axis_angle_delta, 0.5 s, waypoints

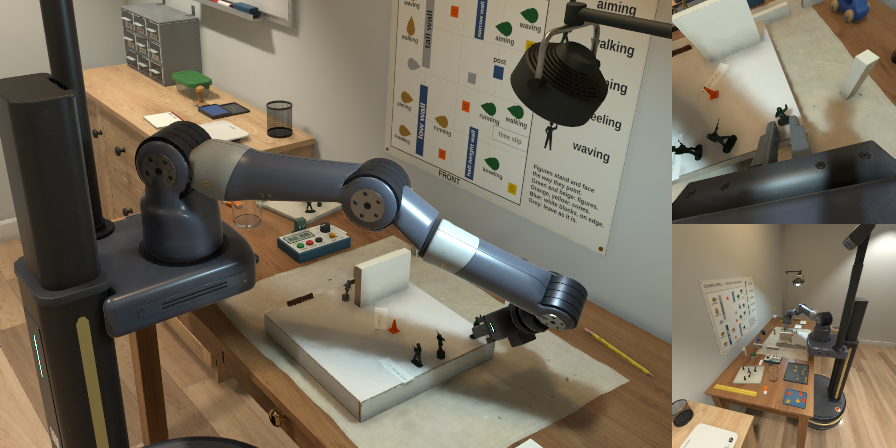R 456 -402 77, 11 72 -68, 99 -12 3, 17. Base. Camera -451 -1126 861, 54 71 -45, 80 -60 2

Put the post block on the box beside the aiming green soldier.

position: 4.6 1.1 4.3; rotation: -0.97 -0.03 0.24 17.2; gripper: 2.9
base: 0.0 0.0 0.0
